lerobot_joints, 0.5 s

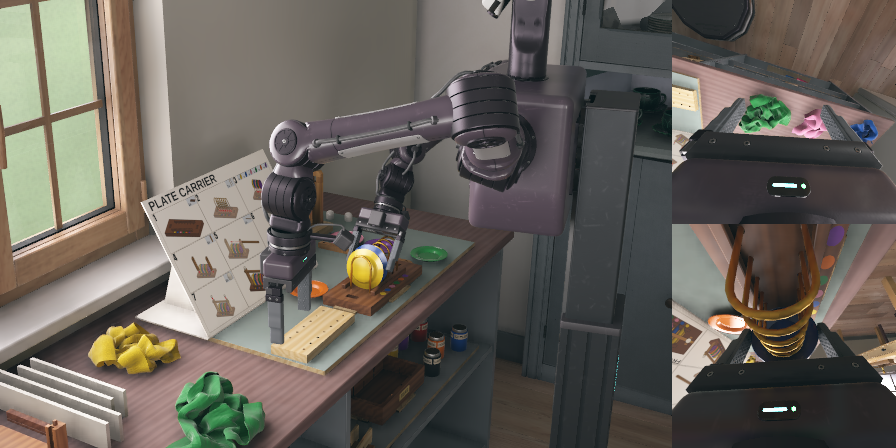R joints 71 73 -105 113 -34 9 45, 401 -182 90, 12 60 -79, -98 20 0, 93. L joints 16 121 -27 112 -70 24 105, 332 506 285, 0 0 -100, 0 100 0, 110. Torso joints 778. Base. Camera -159 1765 973, 29 -88 -36, -95 -32 0
{"right_j1.pos": 71.3, "right_j2.pos": 73.0, "right_j3.pos": -105.3, "right_j4.pos": 112.7, "right_j5.pos": -33.5, "right_j6.pos": 9.0, "right_j7.pos": 45.1, "right_grip.pos": 85, "left_j1.pos": 15.9, "left_j2.pos": 121.0, "left_j3.pos": -27.5, "left_j4.pos": 111.9, "left_j5.pos": -69.9, "left_j6.pos": 24.3, "left_j7.pos": 104.5, "left_grip.pos": 100, "t1.pos": 778.0, "forward.pos": 0.0, "left.pos": 0.0, "turn_left.pos": 0.0}

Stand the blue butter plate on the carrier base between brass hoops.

{"right_j1.pos": 70.3, "right_j2.pos": 72.2, "right_j3.pos": -105.5, "right_j4.pos": 111.3, "right_j5.pos": -32.2, "right_j6.pos": 9.5, "right_j7.pos": 44.5, "right_grip.pos": 80, "left_j1.pos": 15.4, "left_j2.pos": 120.9, "left_j3.pos": -27.0, "left_j4.pos": 111.7, "left_j5.pos": -70.0, "left_j6.pos": 24.2, "left_j7.pos": 104.6, "left_grip.pos": 100, "t1.pos": 777.8, "forward.pos": -0.1, "left.pos": 0.0, "turn_left.pos": 0.0}
